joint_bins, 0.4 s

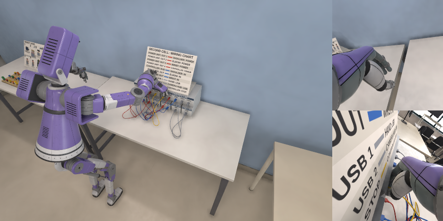R joints 89 31 -65 55 30 -99 113, 622 -370 128, 10 -1 -99, -7 -100 1, 5, tips 7 36 123, 18 56 126, 7 57 125, -10 43 56. L joints 66 67 -48 125 38 -92 88, 473 308 193, 7 -6 -100, -78 -62 -2, 25, tips 15 -27 125, 23 -67 126, 6 -67 125, -10 -40 66. Torso joints 468. Base. Camera -441 -940 1113, 64 33 -69, 44 -90 -3

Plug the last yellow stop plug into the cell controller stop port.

132 126 121 114 133 138 124 0 128 127 128 128 130 130 128 127 128 128 128 128 128 126 127 126 127 127 127 67 128 128 128 128 128 128 128 128 128 128 128 128 129 128 128 128
